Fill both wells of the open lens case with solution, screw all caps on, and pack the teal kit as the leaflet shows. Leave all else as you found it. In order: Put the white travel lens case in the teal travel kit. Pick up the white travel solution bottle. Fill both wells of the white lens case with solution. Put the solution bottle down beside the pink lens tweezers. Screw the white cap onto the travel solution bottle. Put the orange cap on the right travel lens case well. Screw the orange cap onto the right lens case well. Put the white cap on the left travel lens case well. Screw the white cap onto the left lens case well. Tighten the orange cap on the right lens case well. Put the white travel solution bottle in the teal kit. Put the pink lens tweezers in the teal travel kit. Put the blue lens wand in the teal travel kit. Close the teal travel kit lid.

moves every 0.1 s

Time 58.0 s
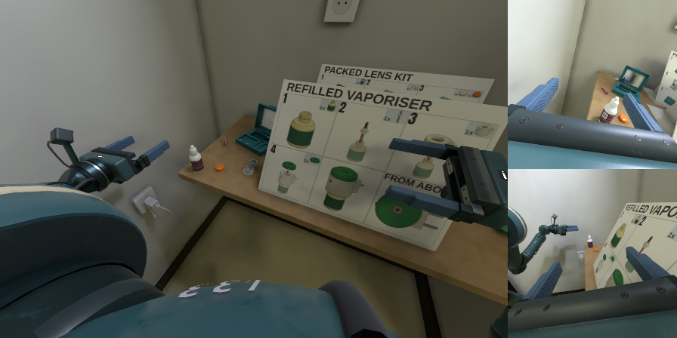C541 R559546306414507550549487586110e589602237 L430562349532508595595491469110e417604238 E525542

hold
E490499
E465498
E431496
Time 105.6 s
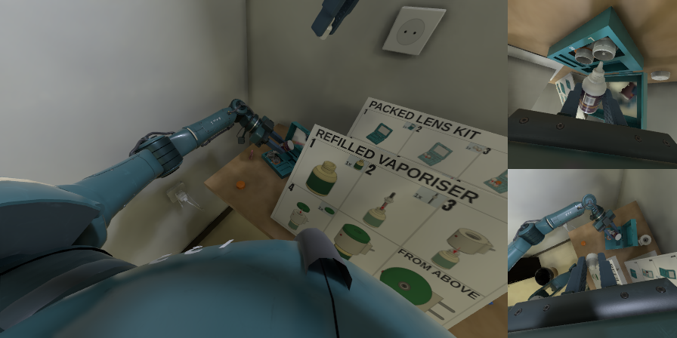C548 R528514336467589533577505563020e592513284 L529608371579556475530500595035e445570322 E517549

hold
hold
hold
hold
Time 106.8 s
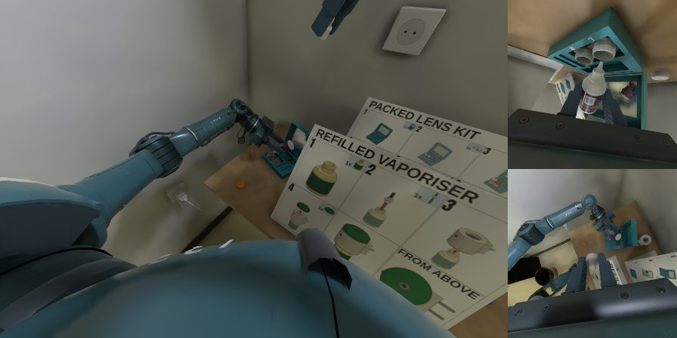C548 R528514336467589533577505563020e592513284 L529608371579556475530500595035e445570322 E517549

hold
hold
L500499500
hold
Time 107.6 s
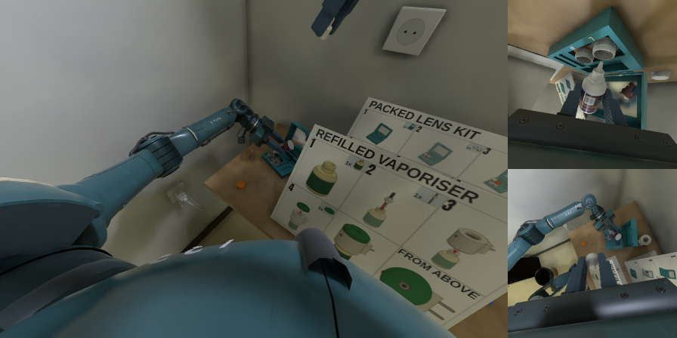C548 R528514336467589533577505563020e592513284 L529608371579556475530500595035e445569322 E517549

hold
hold
hold
hold
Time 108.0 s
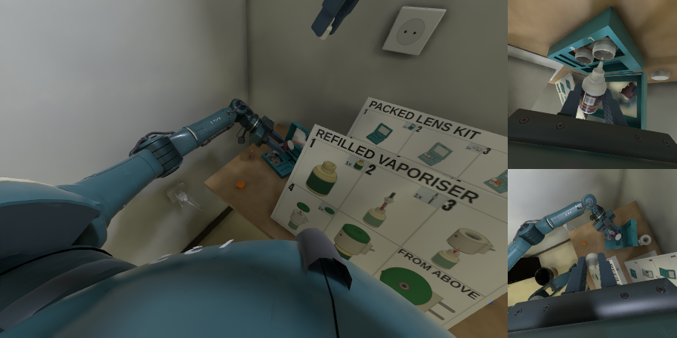C548 R528514336467589533577505563020e592513284 L529608371579556475530500595035e445569322 E517549

hold
hold
hold
hold
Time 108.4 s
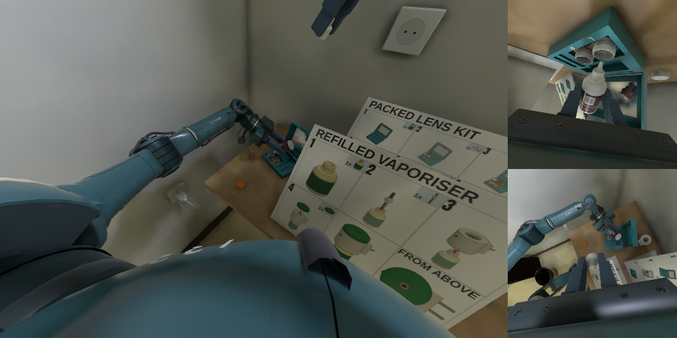C548 R528514336467589533577505563020e592513284 L529608371579556475530500595035e445569322 E517549

hold
hold
hold
hold
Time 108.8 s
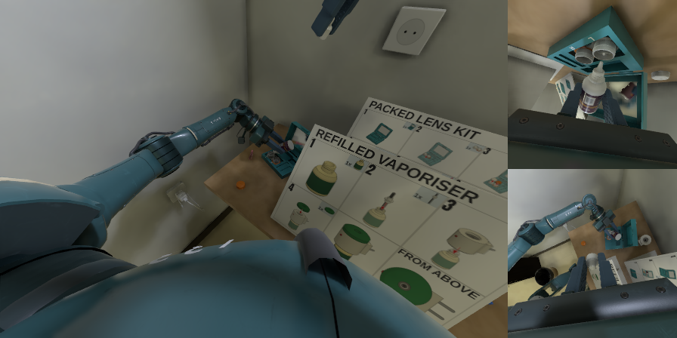C548 R528514336467589533577505563020e592513284 L529608371579556475530500595035e445569322 E517549

hold
hold
hold
hold
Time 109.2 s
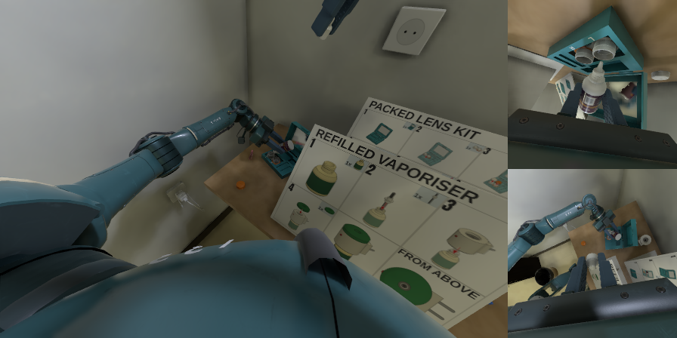C548 R528514336467589533577505563020e592513284 L529608371579556475530500595035e445569322 E517549

hold
hold
hold
hold
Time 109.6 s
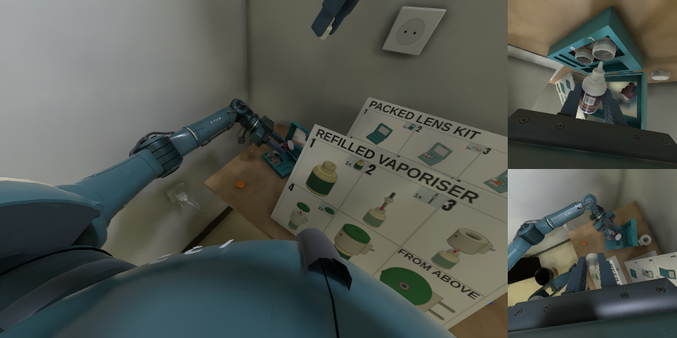C548 R528514336467589533577505563020e592513284 L529608371579556475530500595035e445569322 E517549

hold
L500500500500500500508
hold
hold
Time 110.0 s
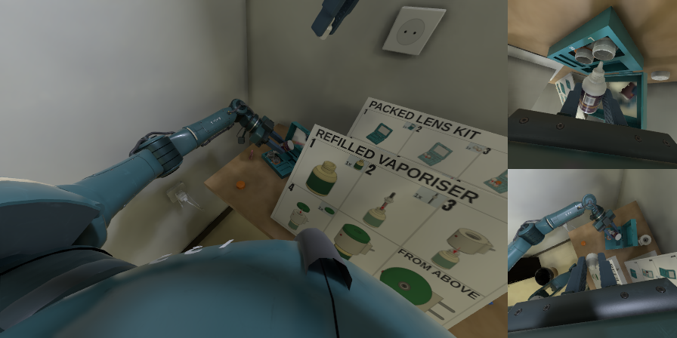C548 R528514336467589533577505563020e592513284 L529608371579556475530500595035e445569322 E517549

hold
hold
hold
hold
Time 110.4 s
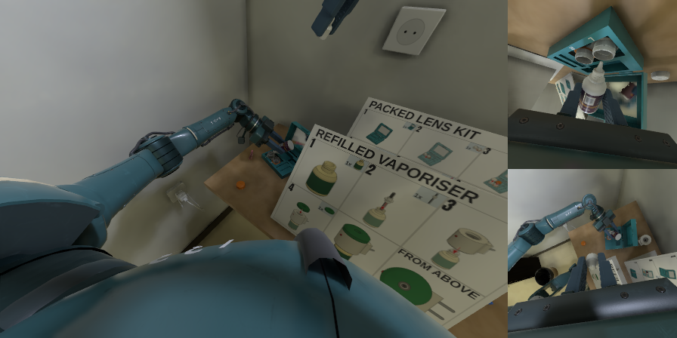C548 R528514336467589533577505563020e592513284 L529608371579556475530500595035e445569322 E517549

L500500500500500500490
hold
hold
hold
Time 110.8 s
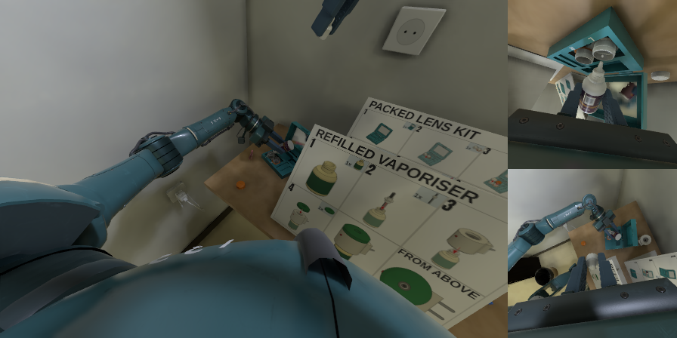C548 R528514336467589533577505563020e592513284 L529608371579556475530500595035e445569322 E517549

hold
hold
hold
hold
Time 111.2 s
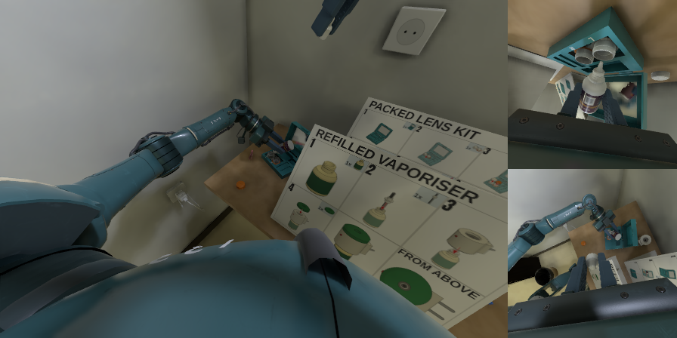C548 R528514336467589533577505563020e592513284 L529608371579556475530500595035e445569322 E517549

hold
hold
hold
hold
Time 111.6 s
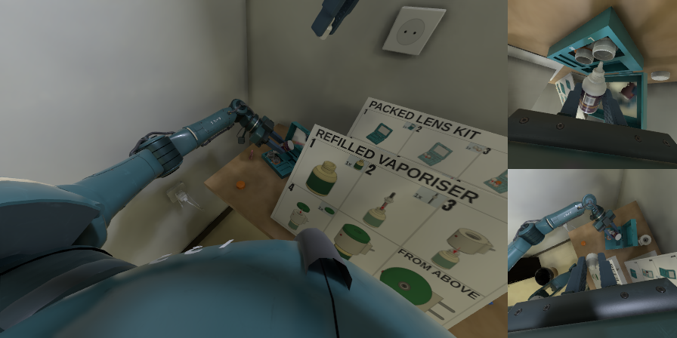C548 R528514336467589533577505563020e592513284 L529608371579556475530500595035e445569322 E517549

hold
hold
hold
hold
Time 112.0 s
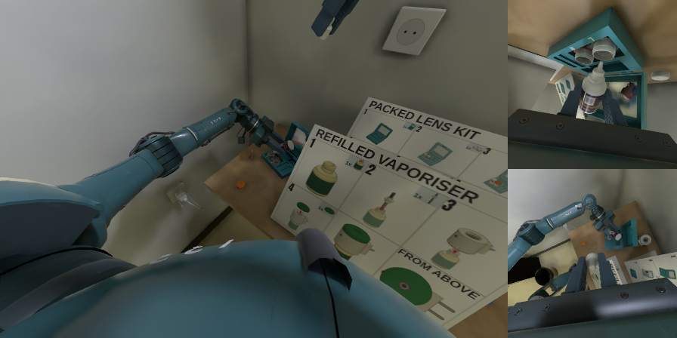C548 R528514336467589533577505563020e592513284 L529608371579556475530500595035e445569322 E517549

hold
hold
hold
hold
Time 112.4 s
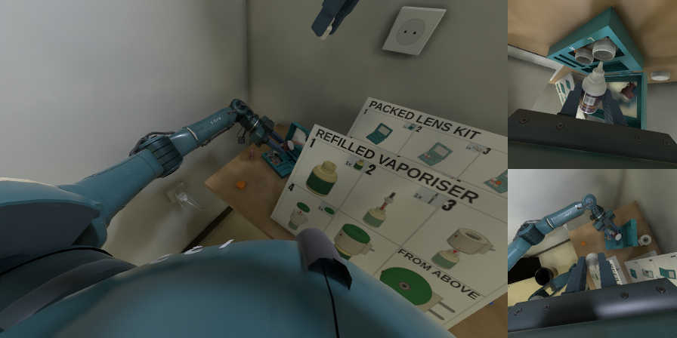C548 R528514336467589533577505563020e592513284 L529608371579556475530500595035e445569322 E517549

hold
hold
hold
hold
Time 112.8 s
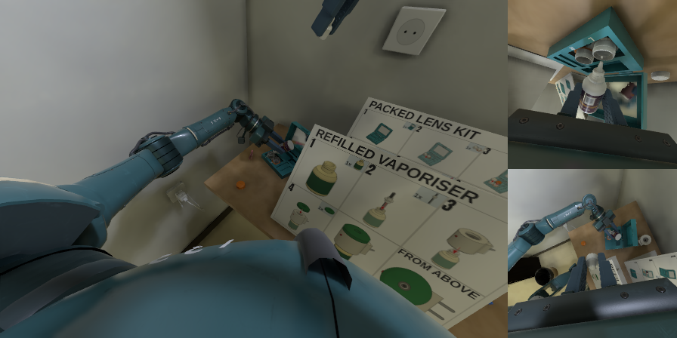C548 R528514336467589533577505563020e592513284 L529608371579556475530500595035e445569322 E517549

hold
hold
hold
hold
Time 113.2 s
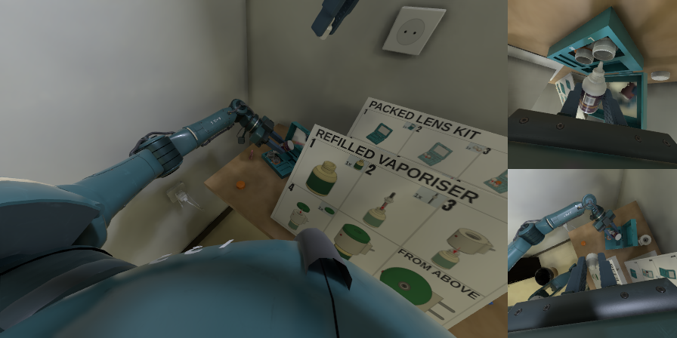C548 R528514336467589533577505563020e592513284 L529608371579556475530500595035e445569322 E517549

hold
hold
L500499500500500500508
hold
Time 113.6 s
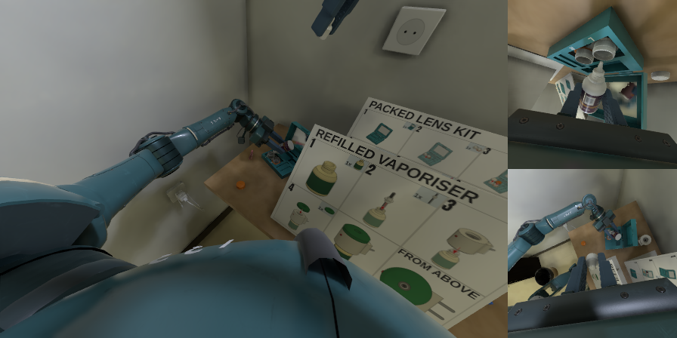C548 R528514336467589533577505563020e592513284 L529608371579556475530500595035e445569322 E517549

hold
hold
hold
hold
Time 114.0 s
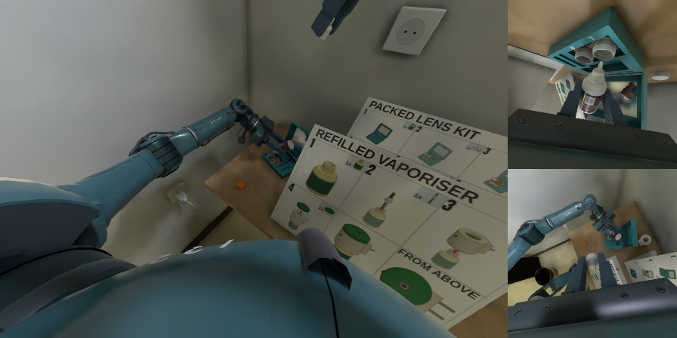C548 R528514336467589533577505563020e592513284 L529608371579556475530500595035e445569322 E517549

hold
L500500500500500500506
hold
hold
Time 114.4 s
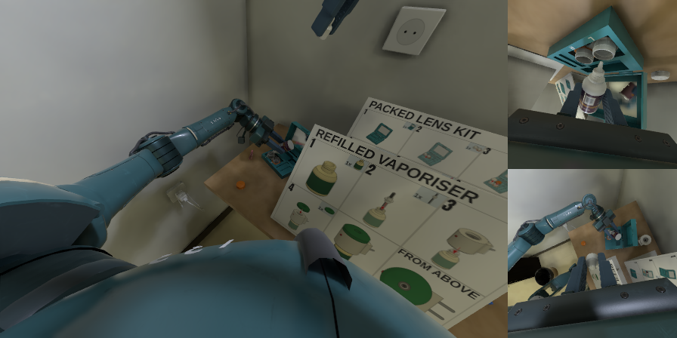C548 R528514336467589533577505563020e592513284 L529608371579556475530500595035e445569322 E517549

hold
hold
hold
hold
